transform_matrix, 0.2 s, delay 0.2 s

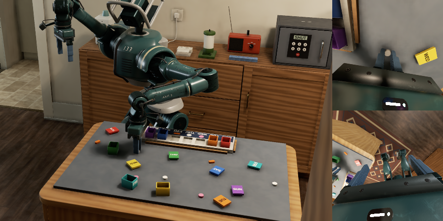R 415 31 296, 0 0 -100, 0 -100 0, 110. L 319 496 27, 1 -1 -100, 71 70 0, 16. Base. Camera 1060 1808 905, -50 -75 -43, -84 54 3
right matrix: 1.000 0.000 0.000 0.415 0.000 -1.000 0.000 0.031 0.000 0.000 -1.000 0.296; gripper: 0.110
left matrix: -0.700 0.714 0.008 0.319 0.714 0.700 -0.013 0.496 -0.015 -0.003 -1.000 0.027; gripper: 0.016
base: 0.000 0.000 0.000

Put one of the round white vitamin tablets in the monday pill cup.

left matrix: -0.700 0.714 0.009 0.315 0.714 0.700 -0.012 0.498 -0.015 -0.003 -1.000 0.031; gripper: 0.013
